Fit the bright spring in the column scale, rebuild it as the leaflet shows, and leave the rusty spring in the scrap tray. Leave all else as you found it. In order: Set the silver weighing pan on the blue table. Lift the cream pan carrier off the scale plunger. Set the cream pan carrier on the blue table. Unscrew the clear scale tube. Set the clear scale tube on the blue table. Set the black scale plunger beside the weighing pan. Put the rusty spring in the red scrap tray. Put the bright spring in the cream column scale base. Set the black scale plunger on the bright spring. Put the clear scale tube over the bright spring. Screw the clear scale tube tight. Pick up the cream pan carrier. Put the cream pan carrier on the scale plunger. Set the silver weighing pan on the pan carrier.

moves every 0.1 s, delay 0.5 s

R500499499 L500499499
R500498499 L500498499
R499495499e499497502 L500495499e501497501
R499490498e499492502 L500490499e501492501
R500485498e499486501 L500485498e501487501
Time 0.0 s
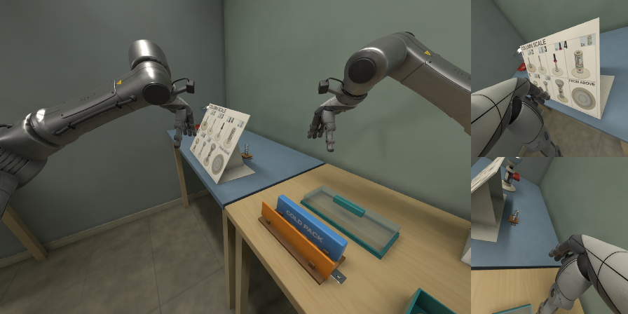C525 R567539371500600500507500600104t509490633i525612635m507613635r489613631e625528297 L458539378500600500493500400104t509510633i525388635m506387635r489387631e385529317 E504525

R500481498e499483501 L499481498e501484501
R500476499e498480502 L499476499e502480501
R499474499e497478503 L500474499e503478502
R500475499e498479502 L500475499e502479502
R500476499e498479502 L500476499e502479502
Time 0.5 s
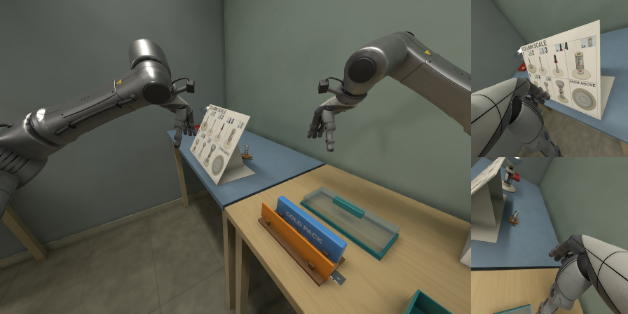C525 R567538371500600500507500600104t509490633i525612635m507613635r489613631e625527297 L458538379500600500493500400104t509510633i525388635m506387635r489387631e385528316 E504525

R500478499e499480502 L500479499e501480501
R499477499e499479502 L500478498e501479501
R500477499e499478502 L500477498e501479501
R500476499e499478501 L500475499e502478502
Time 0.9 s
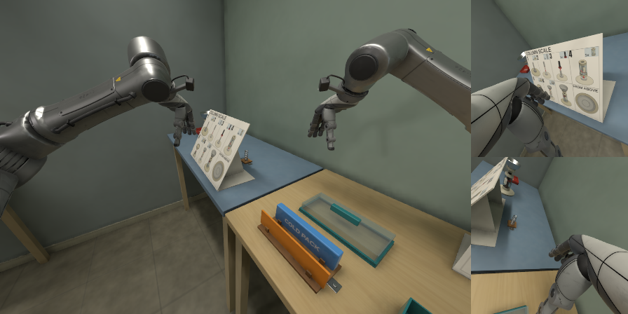C525 R567537371500600500507500600104t509490633i525612635m507613635r489613631e625526297 L458537378500600500493500400104t509510633i525388635m506387635r489387631e386527317 E504525

R500478498e499479501 L500477499e501480502
R500477499e499479502 L500477499e501479501
R500476499e498479502 L500477499e501479501
R499477499e498479502 L499477499e502480501
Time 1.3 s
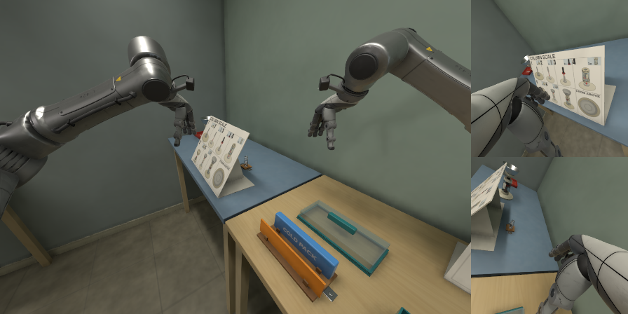C525 R567537371500600500507500600104t509490633i525612635m507613635r489613631e624526297 L458537378500600500493500400104t509510633i525388635m506387635r489387631e386527316 E504525

R499480498e499482502 L499480498e501482501
R500479498e499481502 L500479498e501481502
R500477499e499479502 L500477499e501479502
R500476499e499477502 L500476499e502478502
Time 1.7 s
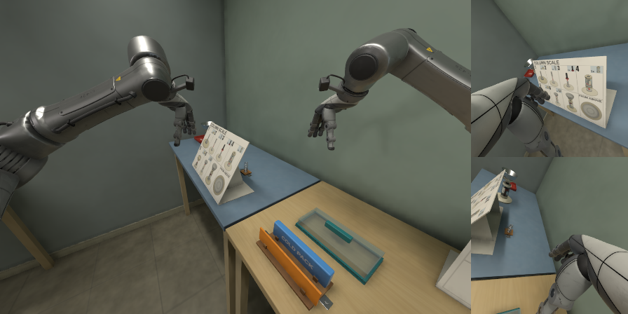C525 R567537371500600500507500600104t509490633i525612635m507613635r489613631e624526297 L458537378500600500493500400104t509510633i525388635m506387635r489387631e386527316 E504525

R499475499e498477502 L500475499e502477501
R499477498e498479502 L500477498e502479501
R500479498e499481502 L500480498e501481501
R500479499e499481502 L500479499e501481502
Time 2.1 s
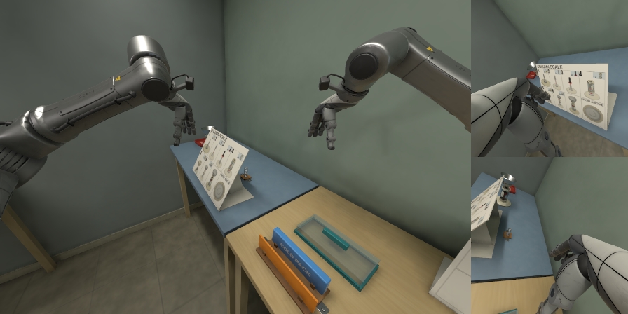C525 R567537371500600500507500600104t509490633i525612635m507613635r489613631e625527297 L458537378500600500493500400104t509510633i525388635m506387635r489387631e386529316 E504525

R500478499e499479502 L500477499e501479502
R500475499e498477502 L499475499e502478501
R500477498e499479502 L499477498e501480501
R499477498e499480502 L500478498e501480502
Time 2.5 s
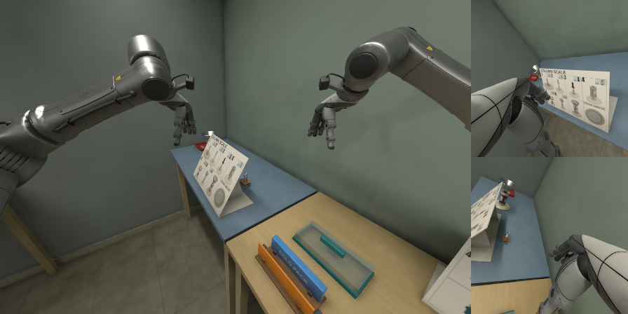C525 R567537371500600500507500600104t509490633i525612635m507613635r489613631e624526297 L458537378500600500493500400104t509510633i525388635m506387635r489387631e386527316 E504525

R499480499e499480502 L500479498e501480502
R500482499e500481501 L500483499e500481501
R500487499e500486501 L500487499e500486501
R500491498 L500492499
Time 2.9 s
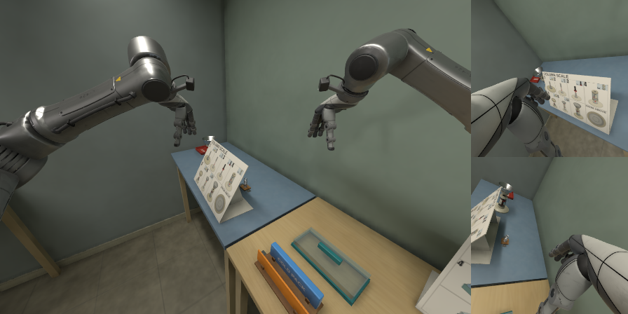C525 R567537371500600500507500600104t509490633i525612635m507613635r489613631e624526297 L458537378500600500493500400104t509510633i525388635m506387635r489387631e386527316 E504525

L499496499
L499498499
hold
hold
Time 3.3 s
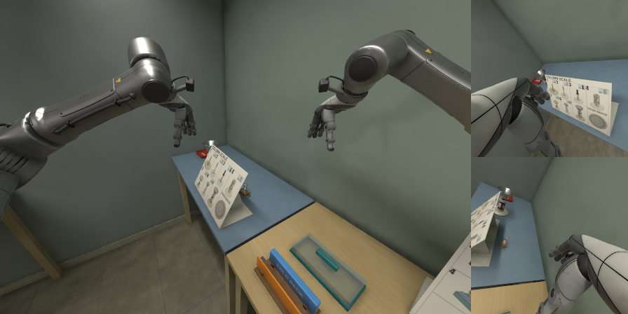C525 R567538371500600500507500600104t509490633i525612635m507613635r489613631e625527297 L458539378500600500493500400104t509510633i525388635m506387635r489387631e385528316 E504525

hold
B501501500
B504504500
B509507500
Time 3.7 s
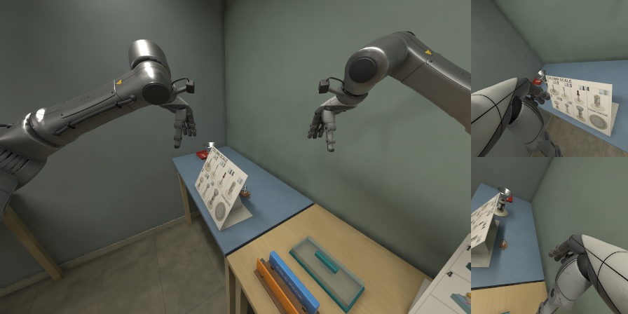C525 R567538371500600500507500600104t509490633i525612635m507613635r489613631e625527297 L458538378500600500493500400104t509510633i525388635m506387635r489387631e385529316 E504525

B513511500
B517515500
B521519500
B525522500
B529525500
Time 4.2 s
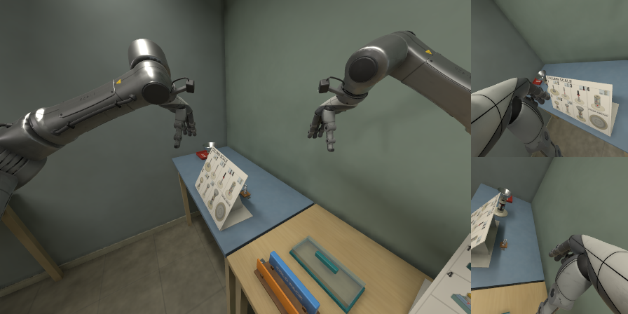C525 R567538371500600500507500600104t509490633i525612635m507613635r489613631e624528298 L458538378500600500493500400104t509510633i525388635m506387635r489387631e384529318 E504525

B532528499
B536531499
B539535500
B542537500
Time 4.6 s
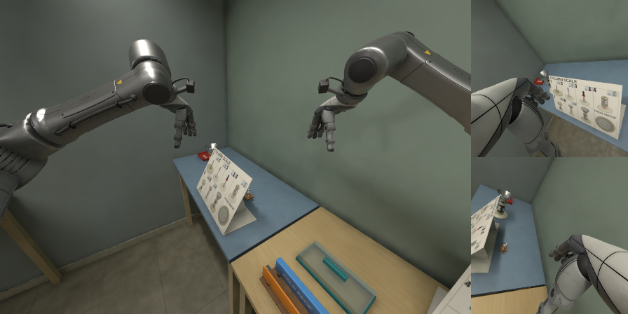C525 R567538372500600500507500600104t509490633i525612635m507613635r489613631e623528299 L458538379500600500493500400104t509510633i525388635m506387635r489387631e384529318 E504525

B545540500
B548542500
R499499499 B550544499
B552545499
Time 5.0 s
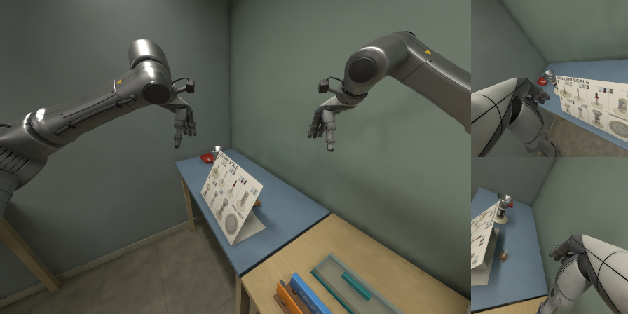C525 R567538371500600500507500600104t509490633i525612635m507613635r489613631e623528300 L458538379500600500493500400104t509510633i525388635m506387635r489387631e383529319 E504525

B553547500
B555548500
B556549500
B557550499
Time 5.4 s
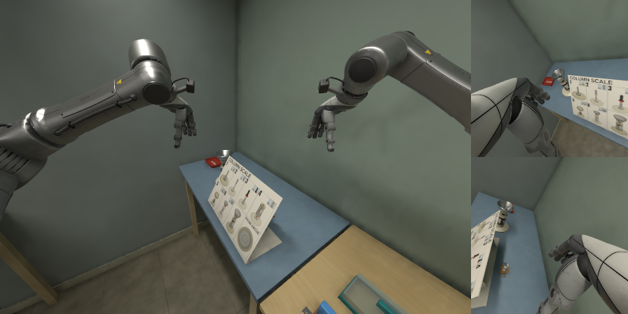C525 R567538371500600500507500600104t509490633i525612635m507613635r489613631e623528300 L458538378500600500493500400104t509510633i525388635m506387635r489387631e383529319 E504525

B557550499
B557550500
B557550500
B557550500
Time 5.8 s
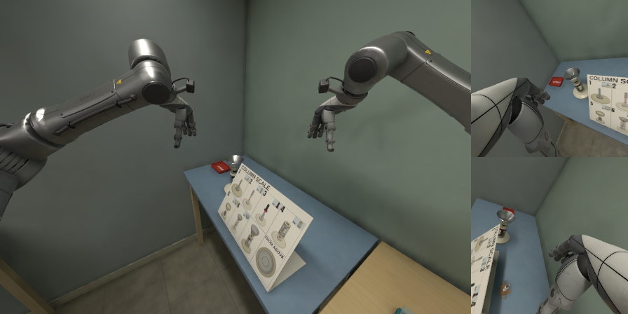C525 R567538371500600500507500600104t509490633i525612635m507613635r489613631e622527300 L458538378500600500493500400104t509510633i525388635m506387635r489387631e383529319 E504525

B556549499
B555548500
B554547500
B552546500
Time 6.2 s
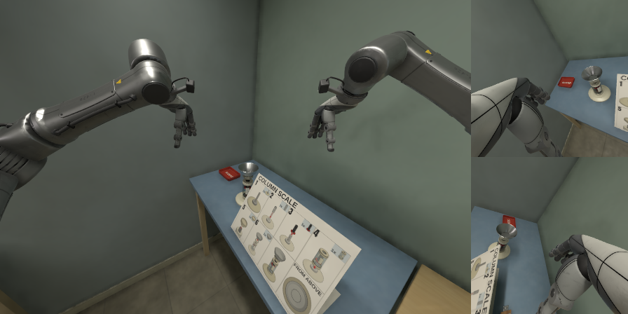C525 R567538371500600500507500600104t509490633i525612635m507613635r489613631e623527300 L458538378500600500493500400104t509510633i525388635m506387635r489387631e383529319 E504525

B550544499
B547542499
B545539500
B542537500
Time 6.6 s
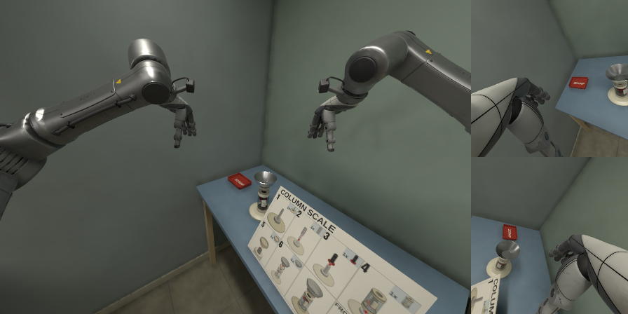C525 R567538371500600500507500600104t509490633i525612635m507613635r489613631e623527299 L458538378500600500493500400104t509510633i525388635m506387635r489387631e383529319 E504525

B539534500
B536532499
B533529500
B529526500
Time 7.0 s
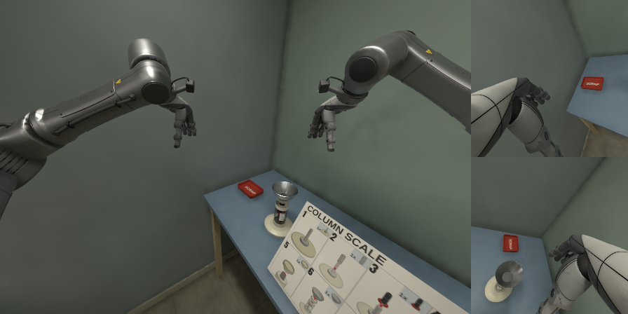C525 R567538371500600500507500600104t509490633i525612635m507613635r489613631e623527299 L458538378500600500493500400104t509510633i525388635m506387635r489387631e384529318 E504525

B525522500
B521518499
B517515500
B513511500
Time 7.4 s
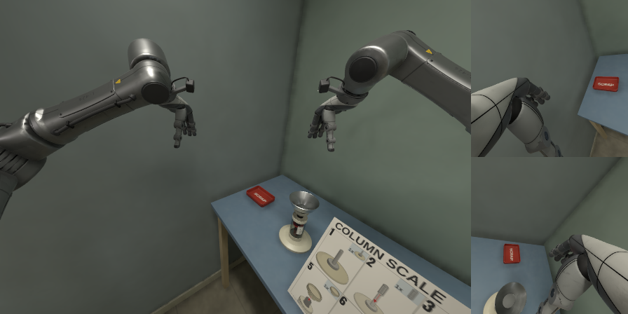C525 R567538371500600500507500600104t509490633i525612635m507613635r489613631e624527298 L458538378500600500493500400104t509510633i525388635m506387635r489387631e384529317 E504525

B509508500
B505504500
hold
hold
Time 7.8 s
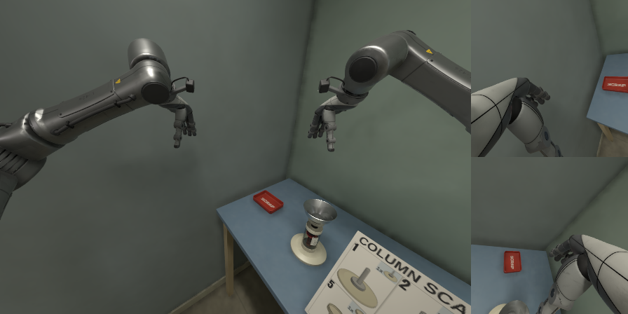C525 R567538371500600500507500600104t509490633i525612635m507613635r489613631e625527297 L458538378500600500493500400104t509510633i525388635m506387635r489387631e385529316 E504525

hold
hold
hold
hold
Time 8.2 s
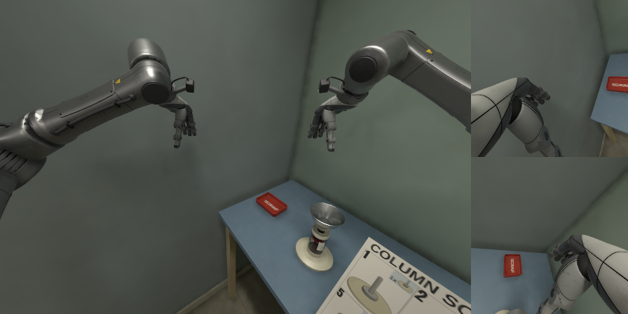C525 R567538371500600500507500600104t509490633i525612635m507613635r489613631e625527296 L458538378500600500493500400104t509510633i525388635m506387635r489387631e385529316 E504525

hold
hold
R500499498
E490504
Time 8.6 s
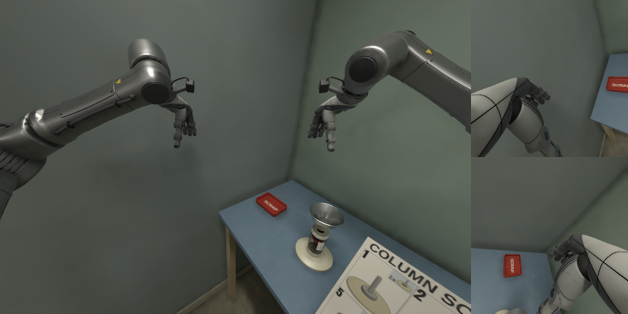C525 R567538371500600500507500600104t509490633i525612635m507613635r489613631e625527297 L458538378500600500493500400104t509510633i525388635m506387635r489387631e385529316 E504525

E466515
E432530
E400544
E379553
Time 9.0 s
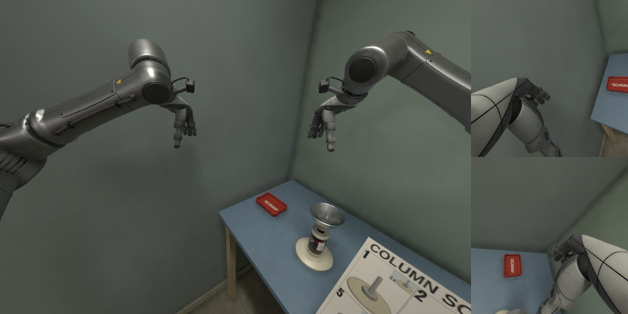C525 R567538371500600500507500600104t509490633i525612635m507613635r489613631e625527297 L458538378500600500493500400104t509510633i525388635m506387635r489387631e385529316 E504525

E375554
E390548
E421534
hold
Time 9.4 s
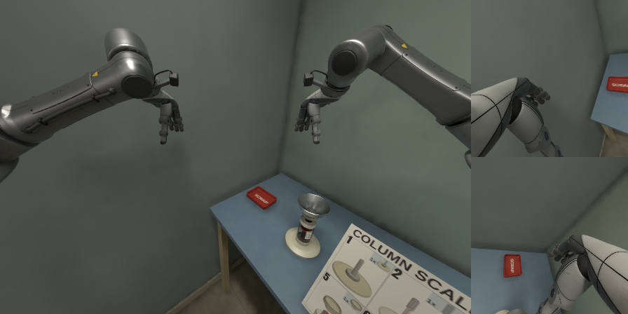C529 R544537381500600500492500600104t509490633i525612635m507613635r489613631e613526316 L435537371500600500508500400104t509510633i525388635m506387635r489387631e373528298 E495529

hold
hold
hold
hold
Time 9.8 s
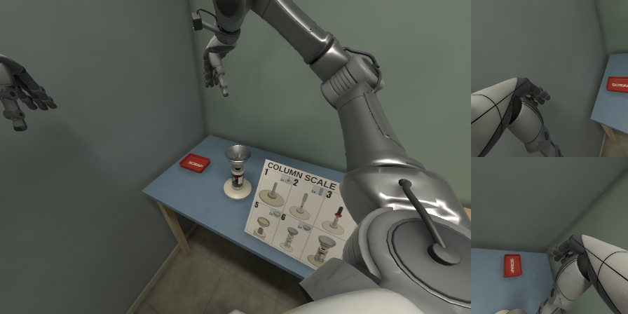C542 R466533387500600500445500584104t509490633i525612635m507613635r489613631e558522362 L375533326500600500555500416104t509510633i525388635m506387635r489387631e355523232 E467541

hold
hold
hold
Rr500491501
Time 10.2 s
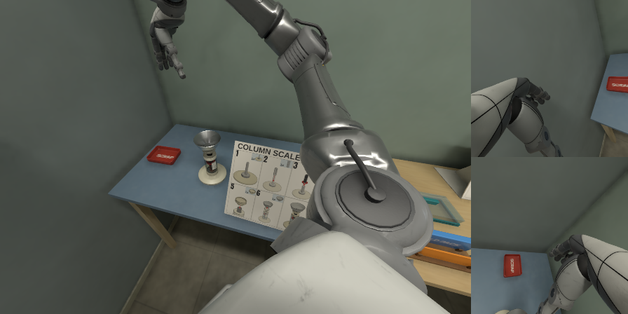C544 R450532383500600500437500577104t509490633i525612635m507613635r489613631e544521369 L366532313500600500563500423104t509510633i525388635m506387635r489387631e356523218 E461544

Rr499460495
Ri501500500r500435467
Rr501446447
Rr502476454
Rr501496477
Rr500499492
Rr500501495
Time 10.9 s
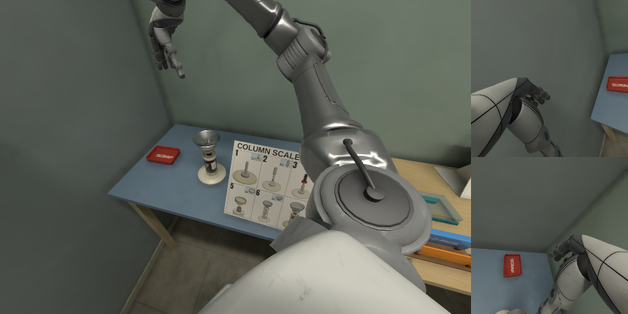C544 R450532383500600500437500577104t509490633i525612635m507613635r487566622e543521369 L366532313500600500563500423104t509510633i525388635m506387635r489387631e356523218 E461544

R503503497501501501500t501505501i500496501m500497500
R507510493503504502500t501509501i500493501m500493500
R511519489505508503500t502511500i500490500m500490500
R516527485507511505500t502510500i500490499m500490500
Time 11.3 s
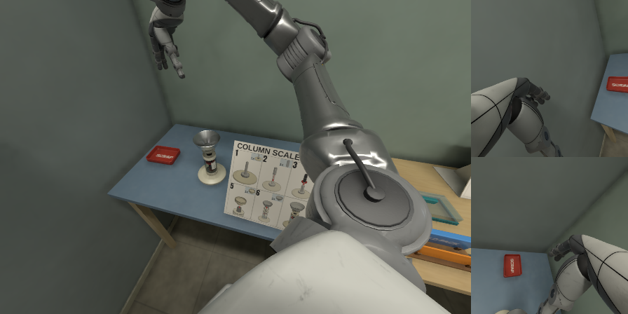C544 R450532383500600500437500577104t509490633i526612635m507613635r489542575e543521369 L366532313500600500563500423104t509510633i525388635m506387635r489387631e356523218 E461544

R518532481508512506500t502509500i500491499m500490500
R519534480508513505500t502509500i500491500m500490500
R519535480509514504500t502510500i500490500m500489500
R518535480509514504500t502511500i500490500m500489500
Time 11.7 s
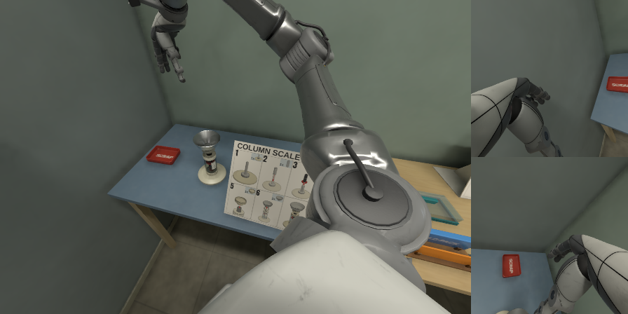C544 R452536381498600504441496581089t510499634i526604636m506606635r489543572e548522369 L366532313500600500563500423104t509510633i525388635m506387635r489387631e356523218 E461544

R518536480510514503500t502510500i500490500m500489500
R518536480510514503500t502509500i500490500m500490500e490505503
R517537481510514502500t501509500i500489500m500490500e483499503
R515537482510514502500t500503500i500498500m500497500r500500499e474495503
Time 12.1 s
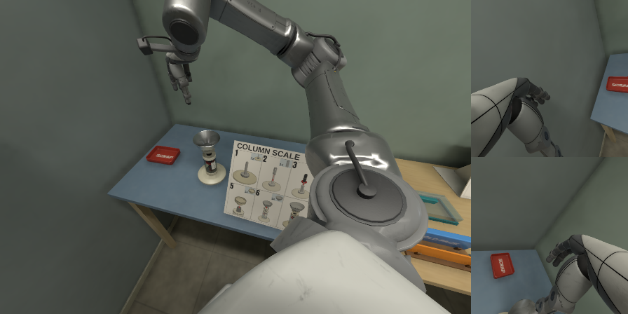C544 R459550374492598517458481589064t512511634i526591635m506592635r489543572e555526368 L366532313500600500563500423104t509510633i525388635m506387635r489387631e356523218 E461544

R511538483510513501500t501518496i499491498m500490497r500500497e462485501
R507538487509513500500t500499500i500498500m500498500r500500499e448465494
R505533492508512499500t500499501m500499501r500500501e443458489
R503524496507510499500t500509498i500495499m500495499r500501500e448466488
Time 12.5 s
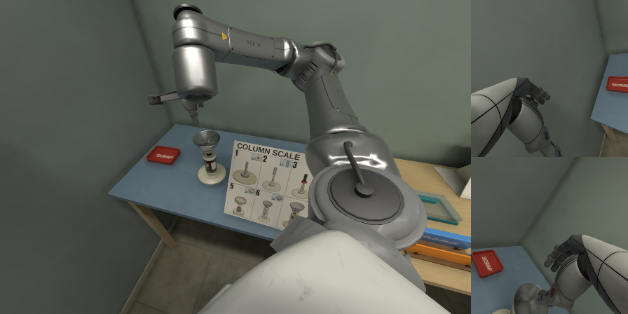C544 R467566367491594533478466591038t514524634i526577635m506578635r489543572e553528369 L366532313500600500563500423104t509510633i525388635m506387635r489387631e356523218 E461544

R502515498505506499500t500499500i500501500m501500500r500500501e464481491
Ri500502501m500502501e482492495
Rt499493502m500504501
hold
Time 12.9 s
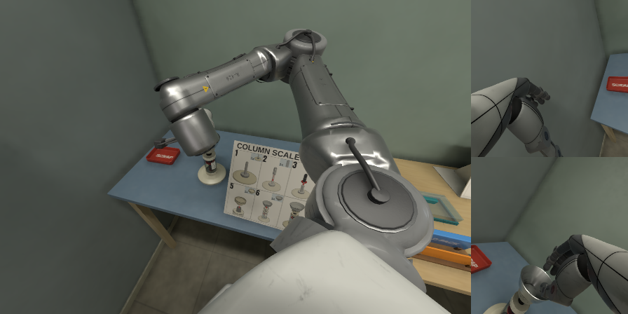C544 R470581363496589546495454588029t515528634i526573635m506573635r489543570e535517368 L366532313500600500563500423104t509510633i525388635m506387635r489387631e356523218 E461544

hold
hold
hold
R501499498
